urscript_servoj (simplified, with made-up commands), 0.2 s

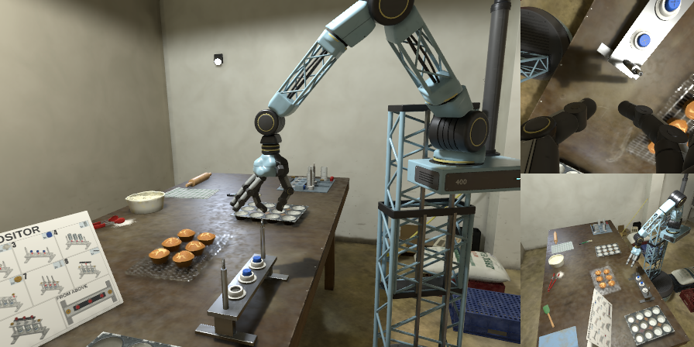R joints 67 38 -32 109 30 41 -34, 50 -631 236, 0 -1 -100, 15 -99 1, 29, tips 0 -27 176, 30 125 157, 0 25 178, -30 124 157. Torso joints 720. Base. Camera 1131 -752 566, -98 8 -20, 9 100 -3
servoj([1.1638, 0.6596, -0.5520, 1.8978, 0.5163, 0.7200, -0.5956])
rq_move(206)
set_thumb([0.000, -0.027, 0.176])
set_index([0.030, 0.125, 0.157])
set_middle([0.000, 0.025, 0.178])
set_ring([-0.030, 0.124, 0.157])
set_torso([0.720])
set_base([0.000, 0.000, 0.0000])

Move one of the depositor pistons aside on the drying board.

servoj([1.1657, 0.6595, -0.5515, 1.8976, 0.5166, 0.7204, -0.5978])
set_index([0.030, 0.125, 0.156])
set_base([-0.007, 0.000, -0.0088])
